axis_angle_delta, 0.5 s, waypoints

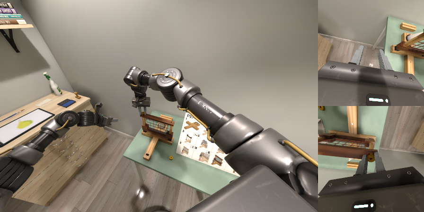R 675 -141 1016, 0 -1 -100, 41 91 -1, 21. L 732 62 979, 51 -51 -70, -71 -71 0, 43. Base. Head -23 39. Camera 130 -33 1521, 71 -30 -63, -39 -92 0

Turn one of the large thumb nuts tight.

right position: 0.0 -0.2 0.1; rotation: 0.02 0.00 -1.00 11.9; gripper: 3.1
left position: 0.0 0.0 0.0
base: 0.0 0.0 0.0
